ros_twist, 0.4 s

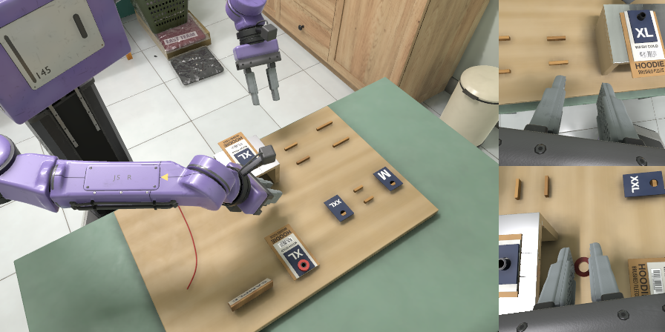R 656 64 916, 15 62 -77, 97 -23 0, 20. L 515 234 974, 52 -37 -77, -57 -82 0, 37. Camera 906 -266 1568, -40 44 -80, 78 63 -5

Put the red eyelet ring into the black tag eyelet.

right_twist: {linear: {x: -0.028, y: 0.011, z: 0.081}, angular: {x: 0.01, y: 0.00, z: -0.69}}
right_gripper: {position: 0.010}
left_twist: {linear: {x: 0.000, y: 0.000, z: 0.000}, angular: {x: 0.00, y: 0.00, z: 0.00}}
left_gripper: {position: 0.037}
